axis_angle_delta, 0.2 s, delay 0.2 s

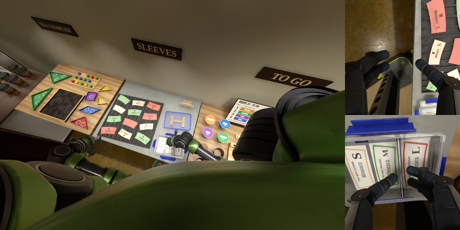R 235 -62 78, 0 -7 -100, -37 -93 6, 14, tips 0 -16 145, 12 15 146, -12 15 146. L 314 420 217, 9 13 -99, 80 -61 -1, 45, tips 0 32 145, 12 -31 146, -12 -30 147. Base. Camera 89 -14 954, 40 -9 -91, -23 -97 0

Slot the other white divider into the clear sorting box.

right position: 6.6 -4.9 2.1; rotation: -0.39 -0.44 0.81 43.2; gripper: 1.6; thumb: 0.0 -0.1 0.0; index: 0.0 0.1 0.0; middle: 0.0 0.1 0.0
left position: 0.0 0.0 0.0; gripper: 4.5; thumb: 0.0 0.1 0.0; index: 0.0 0.0 0.0; middle: 0.0 0.0 0.0
base: 0.0 0.0 0.0
